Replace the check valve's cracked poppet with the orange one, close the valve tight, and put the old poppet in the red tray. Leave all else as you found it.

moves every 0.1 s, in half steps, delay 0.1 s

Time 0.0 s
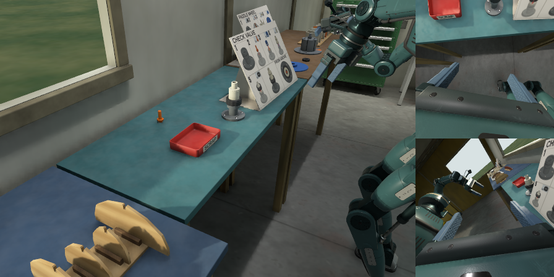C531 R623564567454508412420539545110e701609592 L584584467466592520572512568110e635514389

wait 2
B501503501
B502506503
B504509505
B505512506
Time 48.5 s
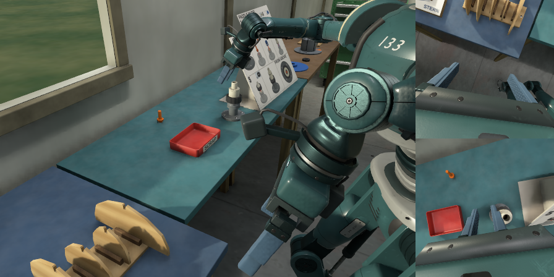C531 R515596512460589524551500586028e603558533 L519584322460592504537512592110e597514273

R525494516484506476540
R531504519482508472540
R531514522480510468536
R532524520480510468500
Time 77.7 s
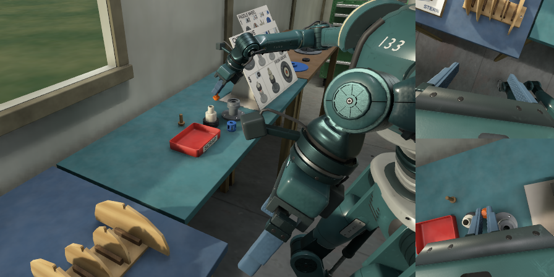C531 R511609517455584529554500584010e602564532 L519583322460592504537512592110e597514273

R573494512499510497500
R543506506
R518510504
R505508503
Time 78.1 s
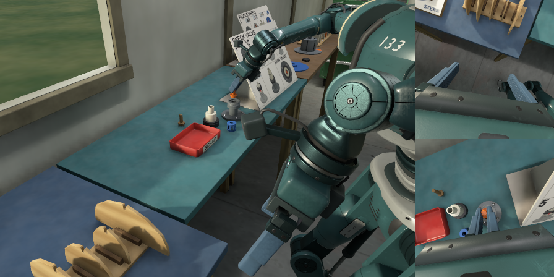C531 R524608519457585531558500581010e614550534 L519584322460592504537512592110e597514273

hold
hold
hold
R500502500
R499506502
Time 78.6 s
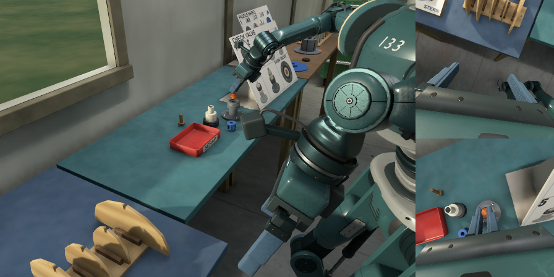C531 R524609519457585531558500581010e615549534 L519584322460592504537512592110e597514273

R499512502
R500518500
R501520498
R500518500
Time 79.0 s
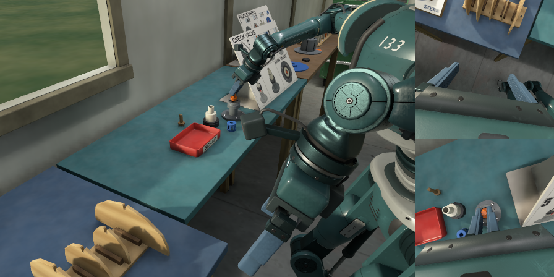C531 R524612519457585531558500581010e614550534 L519584322460592504537512592110e597514273

R500516500
R500514500
hold
hold
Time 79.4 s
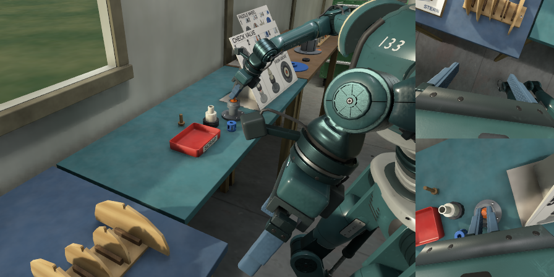C531 R524614519457585531558500581010e614551534 L519583322460592504537512592110e597514273

hold
R500502500500500500516
hold
hold
hold
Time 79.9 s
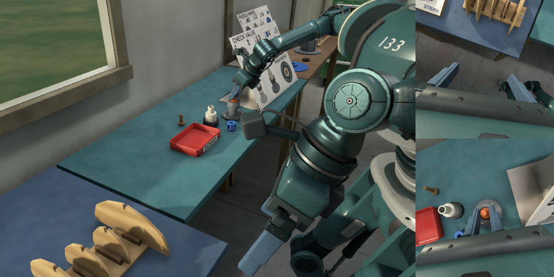C531 R524615519457585531558500581025e614551534 L519584322460592504537512592110e597514273

R500500500
hold
R500492500
R500476500
R499452494
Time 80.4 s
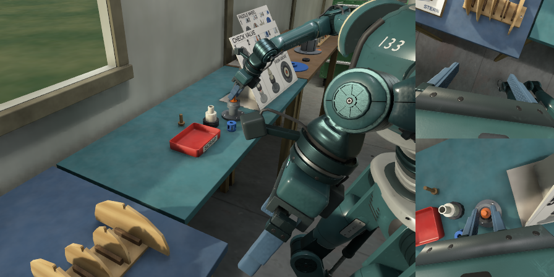C531 R524614519457585531558500581026e614551534 L519584322460592504537512592110e597514273

R498426485500498500500
R496428469499492497500
R492452448498486496500
R490498428497480493529
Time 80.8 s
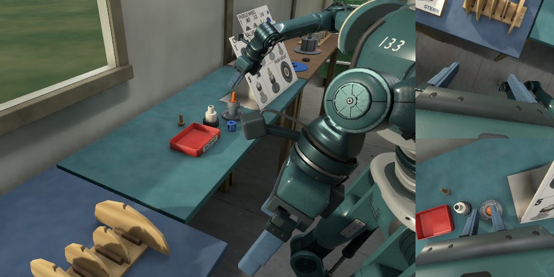C531 R524600515457585529556500583026e614549534 L519583322460592504537512592110e597514273

R488540417497478493500
R490570418497478493500
R492582426496482495500e462560486
R495574443498486496500
